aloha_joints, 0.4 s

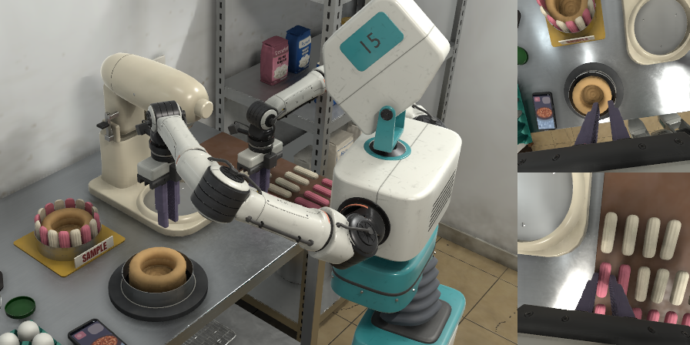R joints 103 32 -105 104 -81 80 -97, 438 -119 22, 0 0 -100, -23 -97 0, 24. L joints 134 41 -123 92 -59 89 29, 473 253 180, 0 0 -100, -19 -98 0, 20. Torso joints 349. Camera -344 1414 1204, 38 -75 -54, -88 -47 3
[2.339, 0.724, -2.150, 1.598, -1.024, 1.546, 0.508, 0.15, 1.804, 0.560, -1.838, 1.815, -1.409, 1.388, -1.700, 0.19, 0.349]

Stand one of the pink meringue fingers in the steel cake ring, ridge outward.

[2.312, 0.789, -2.109, 1.627, -0.943, 1.506, 0.503, 0.15, 1.849, 0.562, -1.806, 1.814, -1.358, 1.422, -1.679, 0.18, 0.349]
